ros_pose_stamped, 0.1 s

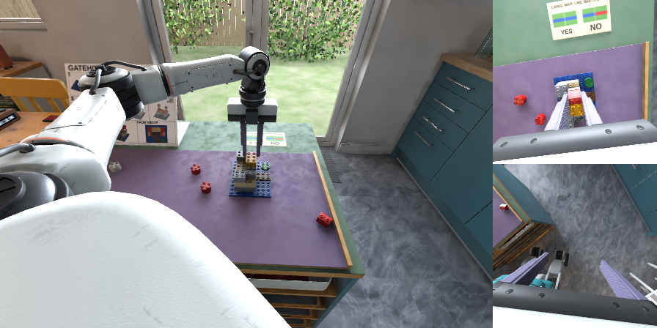R 360 -270 347, 0 0 -100, 0 -100 0, 128. L 490 442 96, 0 0 -100, 71 -71 0, 30. Base. Head 48 41. Camera 126 62 501, 51 56 -66, 74 -67 0
right_pose: {position: {x: 0.3603, y: -0.2698, z: 0.3473}, orientation: {x: -1.000, y: 0.000, z: 0.000, w: 0.001}}
right_gripper: {position: 0.1280}
left_pose: {position: {x: 0.4904, y: 0.4422, z: 0.0958}, orientation: {x: -0.924, y: -0.384, z: -0.001, w: 0.000}}
left_gripper: {position: 0.0304}
base: {forward: 0.0000, left: 0.0000, turn_left: 0.000}
head: {pan: 0.837, tilt: 0.715}

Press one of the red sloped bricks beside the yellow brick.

right_pose: {position: {x: 0.3605, y: -0.2697, z: 0.3471}, orientation: {x: -1.000, y: 0.000, z: 0.000, w: 0.001}}
left_pose: {position: {x: 0.4904, y: 0.4422, z: 0.0948}, orientation: {x: -0.925, y: -0.380, z: -0.001, w: 0.000}}
left_gripper: {position: 0.0414}
head: {pan: 0.836, tilt: 0.715}
